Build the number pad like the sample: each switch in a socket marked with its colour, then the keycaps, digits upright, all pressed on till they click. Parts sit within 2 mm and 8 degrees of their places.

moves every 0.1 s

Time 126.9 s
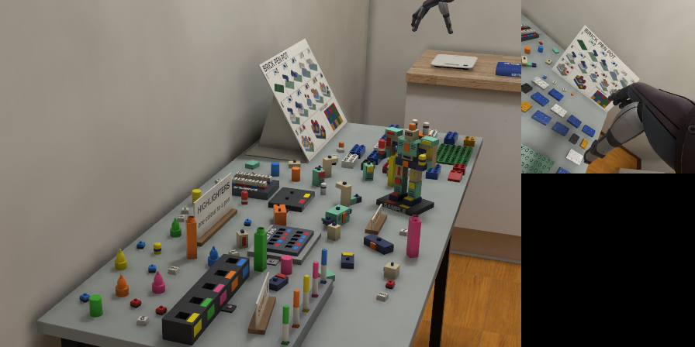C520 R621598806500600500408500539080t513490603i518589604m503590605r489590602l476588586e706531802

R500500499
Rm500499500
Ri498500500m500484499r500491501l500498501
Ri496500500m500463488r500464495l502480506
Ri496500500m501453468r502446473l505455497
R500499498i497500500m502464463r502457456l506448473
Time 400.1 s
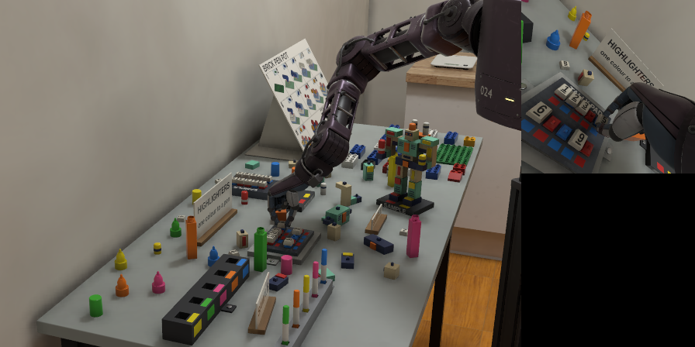C520 R514676648500600501406499535006t512526605i513551606m506538553r492536547l482535543e558596693

Rt500496500i500504500
Rt500493499i500508499m500500502r500500501l500500501
Rt500493500m500498503
Rt500496500m500500505r500498505l500499504
Rm499500505r500499503l500499503
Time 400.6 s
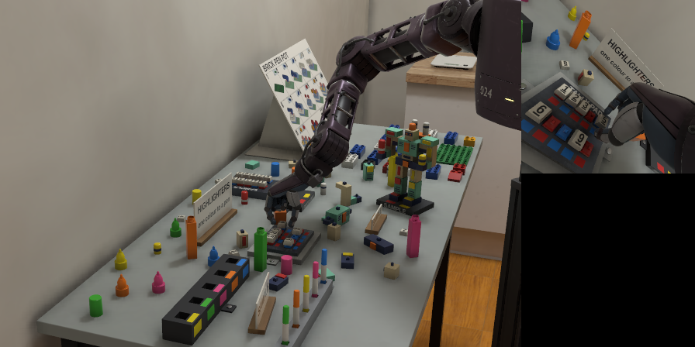C520 R514676648500600501406499535017t512518604i513559605m506537556r492535549l482534545e558596693

R501496499m499500505
R501489499m500499504r500500502l501499503
R502487499500500499500
R505492498498500495500m500500502
R508497497497501492500r500500502l500500501
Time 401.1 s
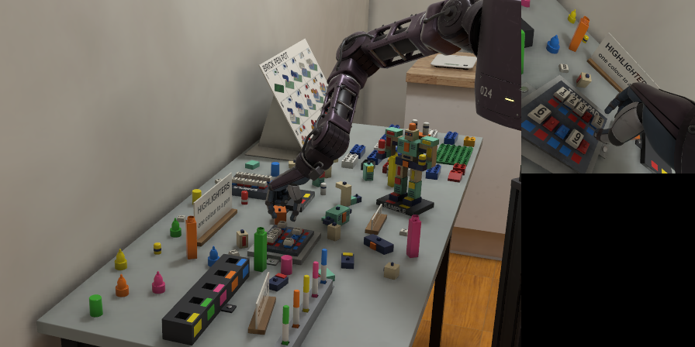C520 R515672648503600500406503535017t512518605i513560605m505536562r492534553l482533549e558594694

R509499496497501491500l500500501
R508500496497500492500r500500502
hold
R502501499
R500502499
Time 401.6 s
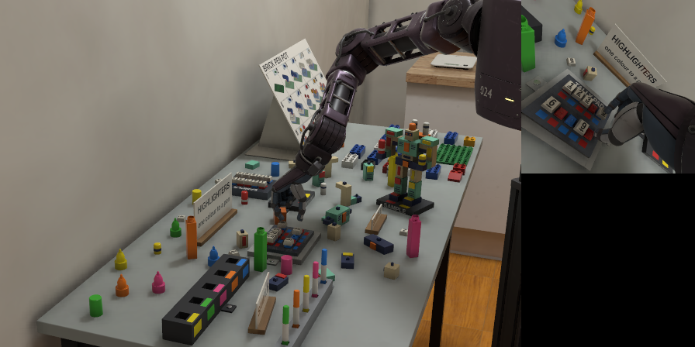C520 R518672646513599496407514535017t512518605i513560605m505537562r492534555l482533550e557592695

R500505499
R501509500
R502512500i499500501
R502515499
R503516500i499503502
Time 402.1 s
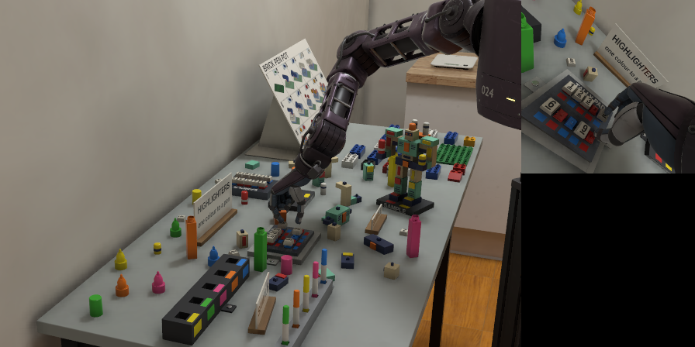C520 R517674646511599496407511535015t512518605i513556604m505537562r492534555l482533550e557594694

R504516500
Ri499507503
R506515499i499509503
Ri499511503
R505510499i498513503
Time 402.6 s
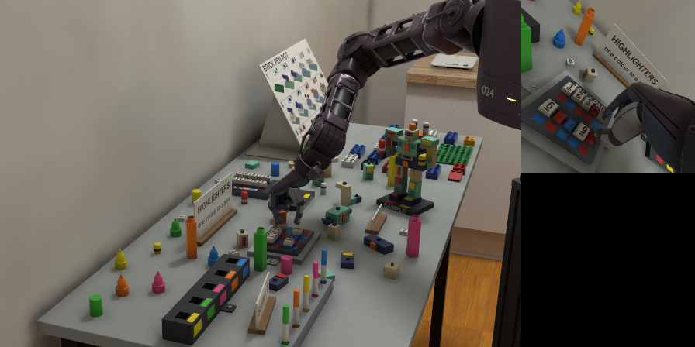C520 R516674647509599496407510535014t512518605i513554603m505537562r492534555l482533550e558594694

R502499499i498514504
R494489502501500500500i498513503
R483482506504499508500i499512502
R475477509505498511500i500499499
R467473512503497507500i501493499
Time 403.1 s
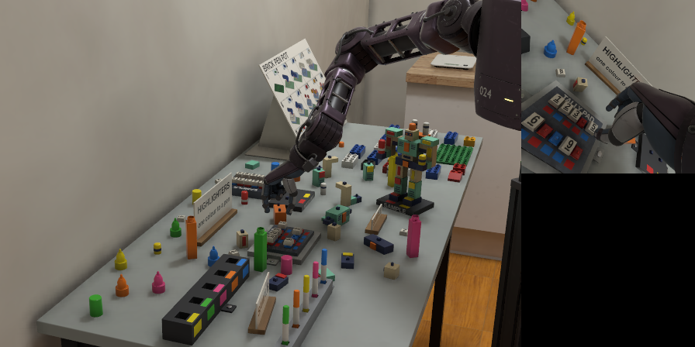C520 R510668649502600500406502534021t512518605i512567607m505537562r492534555l482533550e557591696

R460472515501496503500i501493498
R456473518500496501500
R455475518500496500500
R454477518500495500500i500499500
R454481517500495500500
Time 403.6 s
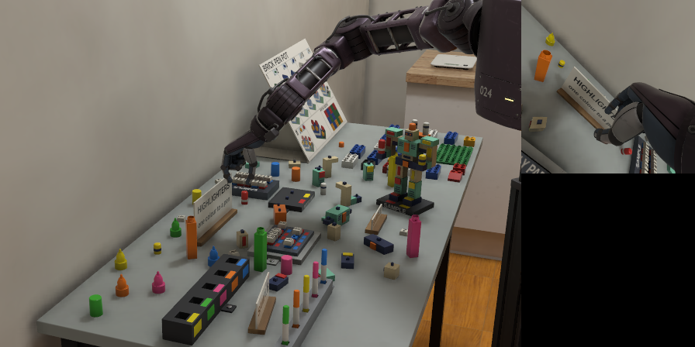C520 R487654658500600500404500526017t512518605i513560605m505537562r492534555l482533550e555584696

R453484518500495501500e486498489
R452487519500496501500e484502485
R451490520500496501500
R456494518501496500500
R465497514501496500500
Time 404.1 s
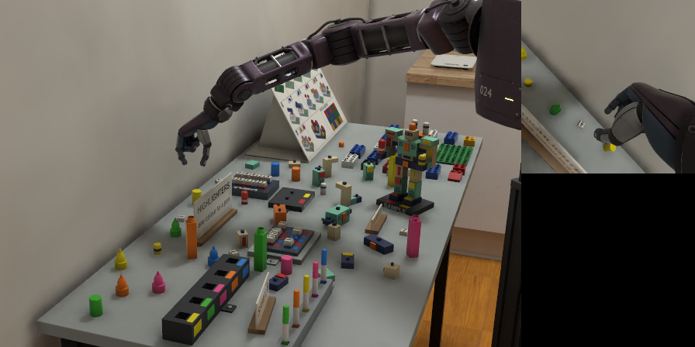C520 R462648669500600500402500518017t512518605i513560605m505537562r492534555l482533550e547586687

R478499508
R491500503
hold
R501499499500500501500
hold
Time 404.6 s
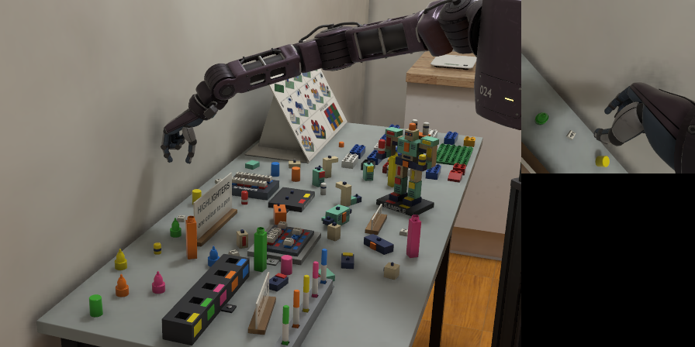C520 R456648671500600500401500516017t512518605i513560605m505537562r492534555l482533550e543588683

hold
R502501499
R502507499e500506500
R501515500e499514500
R501522499e499522499
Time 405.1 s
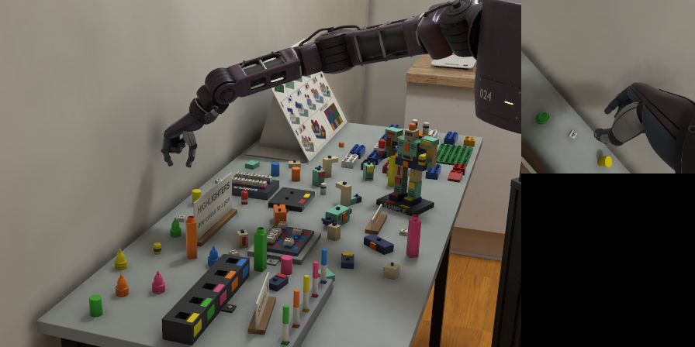C520 R456652671500600500401500516017t512518605i513560605m505537562r492534555l482533550e543590683

R501526500e500525498
R501524499e500523498
R501519499e500520500
R501519499e500521500
R501520500e500522500
